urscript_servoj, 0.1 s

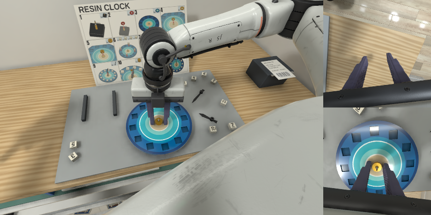R joints 94 48 -101 122 -92 82 105, 376 -180 50, 0 0 -100, -53 -85 0, 32. L joints 110 51 -111 89 -78 85 -142, 505 316 127, 1 0 -100, -5 100 0, 50. Torso joints 365. Base. Head -32 52. Camera 134 -40 476, 52 -33 -79, -53 -85 0
servoj([1.6413, 0.8399, -1.7588, 2.1209, -1.6027, 1.4304, 1.8372]) # right
rq_move(191) # right
servoj([1.9242, 0.8981, -1.9331, 1.5587, -1.3550, 1.4896, -2.4746]) # left
rq_move(155) # left
set_torso([0.365])
set_base([0.000, 0.000, 0.0000])
set_head([-0.5569, 0.9084])

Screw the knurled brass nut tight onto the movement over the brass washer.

servoj([1.6326, 0.8412, -1.7490, 2.1209, -1.6058, 1.4359, 1.3657]) # right
set_base([0.000, 0.000, 0.0001])
